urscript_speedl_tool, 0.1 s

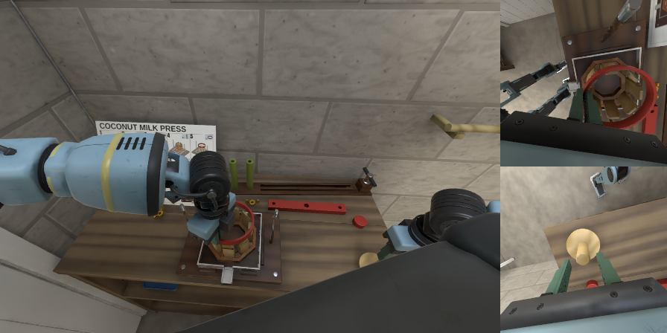R 367 507 180, 0 100 0, -100 0 7, 48. L -83 459 210, -5 100 -8, 45 10 89, 5. Base. Head -16 45. Camera 618, 0 71 71, 100 0 0

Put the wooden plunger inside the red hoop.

speedl(in_tool([-0.001, -0.004, 0.022, 0.00, 0.00, 0.04]), a=5) # right
rq_move(144) # right
speedl(in_tool([0.000, 0.000, 0.010, -0.04, -0.02, 0.00]), a=5) # left
rq_move(255) # left
set_base([0.000, 0.000, 0.00])
set_head([0.00, 0.00])
